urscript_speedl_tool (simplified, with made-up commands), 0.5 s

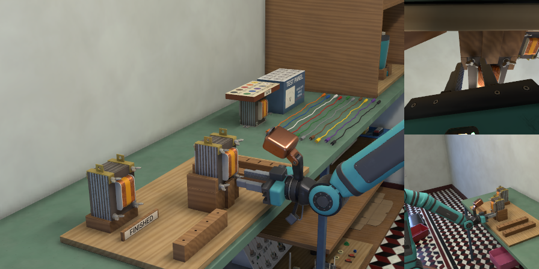R 95 567 1356, -86 0 52, -50 22 -84, 34. Base. Camera 653, -1 31 95, 100 3 0

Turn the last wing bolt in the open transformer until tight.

speedl(in_tool([-0.001, 0.000, -0.001, 0.00, 0.01, -1.12]), a=5)
rq_move(254)
set_base([0.000, 0.000, 0.000])
